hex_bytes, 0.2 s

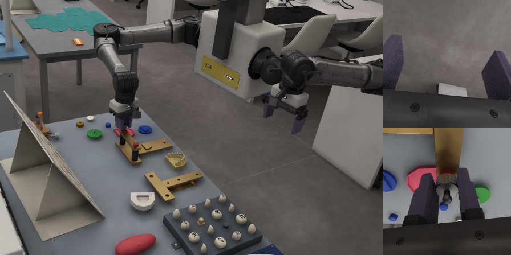R -146 844 1360, 0 100 0, -72 1 -69, 25. L 345 602 1082, 0 100 0, -68 0 74, 94. Base. Camera 948, 7 52 85, 99 -13 0

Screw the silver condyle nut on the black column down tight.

800800800800800800A0F800800800800800800000800800800
